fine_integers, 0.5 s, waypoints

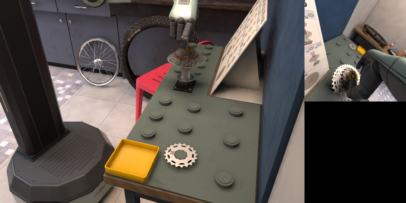R 678 123 158, 0 0 -100, 24 -97 0, 26, tips 22 25 129, 22 88 130, 8 53 90, -13 48 80. Camera 1033 -659 530, -44 69 -57, 85 52 -3
67784,12318,15782,-31160,-3768,-9,2639,2225,2475,12874,2218,8775,13009,773,5271,8968,-1334,4837,7983

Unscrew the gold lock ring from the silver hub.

67805,12305,14132,-31213,-3400,0,2649,2235,2469,12866,2188,8721,13013,772,5272,8905,-1334,4765,7971
